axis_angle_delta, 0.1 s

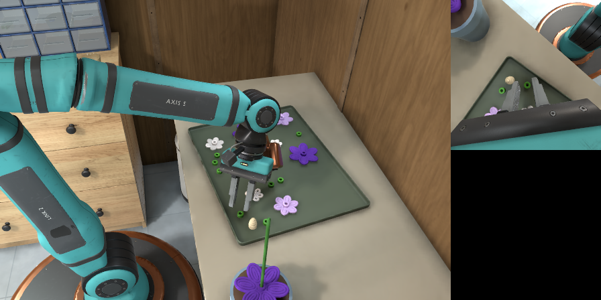R 391 -101 52, -29 -31 -91, -71 70 -1, 26. Camera 129 -660 785, 28 68 -67, 93 -38 -1

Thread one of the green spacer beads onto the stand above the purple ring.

position: 0.1 0.0 -1.3; gripper: 2.2
